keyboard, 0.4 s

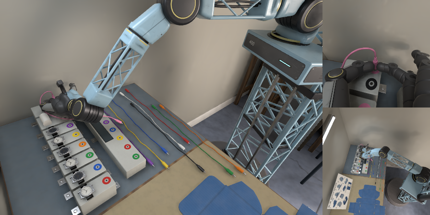R -425 527 685, -74 31 59, 63 1 78, 3, tips 0 -16 160, 30 94 176, 0 11 161, -30 95 176. Base. Camera 612, 6 61 79, 100 -9 0

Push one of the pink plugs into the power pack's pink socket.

> f4 x3 thumb 0 8 -6 middle 0 -10 -12
